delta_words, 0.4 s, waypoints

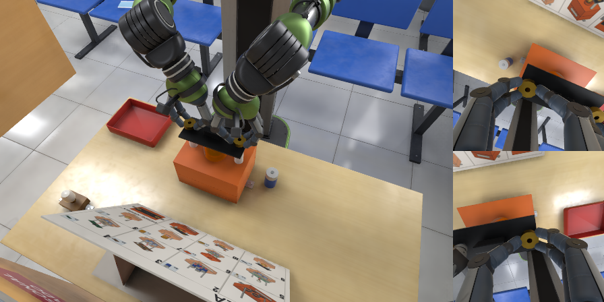R -95 501 430, -7 100 3, -88 -7 47, 18, tips 0 -18 144, 12 18 146, -12 16 145. L 19 500 379, 7 100 0, -99 7 11, 19, tips 0 19 144, 12 -18 146, -12 -16 146. Base. Camera 693, -1 82 57, 100 2 0

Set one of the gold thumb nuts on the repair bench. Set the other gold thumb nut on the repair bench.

R up 5 away 1 ccw 54 tipright 1 close 15t500523490i500480492m500483493 L up 4 near 2 tipnear 1 ccw 54 close 15t500481492i500515495m500514495 B500500500
